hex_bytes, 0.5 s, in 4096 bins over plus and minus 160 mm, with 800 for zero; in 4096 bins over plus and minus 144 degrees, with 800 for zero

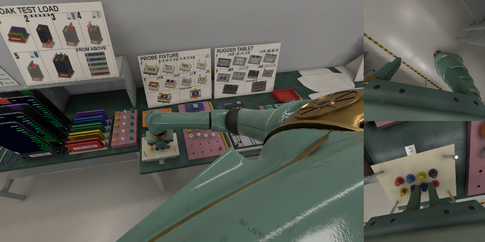R -95 643 323, 0 100 0, 99 0 16, 19. L -545 426 -141, 0 100 0, 79 0 62, 110. Base. Head -38 53. Camera 679, 0 80 60, 100 0 0

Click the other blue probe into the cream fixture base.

802803735800800800D2A800800800800800800000800800800800800
